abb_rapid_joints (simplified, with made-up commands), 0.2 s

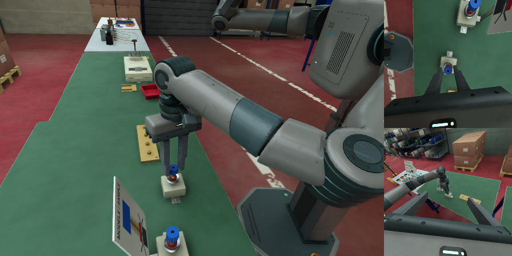R joints 81 31 -34 141 -99 90 68, 467 -24 466, 47 71 -53, 66 -68 -33, 128. L joints 64 43 -59 91 -109 103 163, 650 317 86, 0 0 -100, 85 52 0, 34. Torso joints 782. Camera 632 749 496, -5 -84 -54, -100 1 6
T_ROB_R: MoveAbsJ [81.5,31.1,-33.9,140.7,-99.0,90.0,68.4], v10, fine, tool0;
T_ROB_R: g_MoveTo 128.0;
T_ROB_L: MoveAbsJ [63.6,42.8,-58.6,91.4,-109.4,102.7,162.7], v10, fine, tool0;
T_ROB_L: g_MoveTo 34.3;
Set_torso [782.0];

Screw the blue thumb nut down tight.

T_ROB_L: MoveAbsJ [63.9,43.0,-59.2,91.5,-109.0,102.3,156.9], v20, fine, tool0;
T_ROB_L: g_MoveTo 21.3;
